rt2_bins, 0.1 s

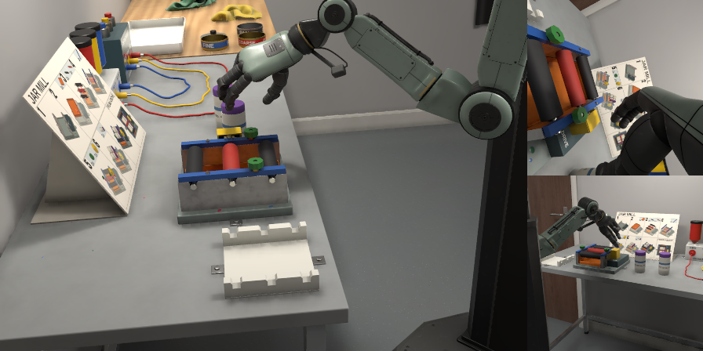R 308 -486 161, -6 -57 -82, 93 -32 16, 73, tips 19 10 148, 31 103 150, 8 103 150, -13 48 80. Base. Camera 1210 492 646, -62 -65 -45, -70 71 -5

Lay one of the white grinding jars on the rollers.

0 120 126 126 114 135 138 92 128 128 128 128 128 128 128 128 128 128 128 128 128 128 128
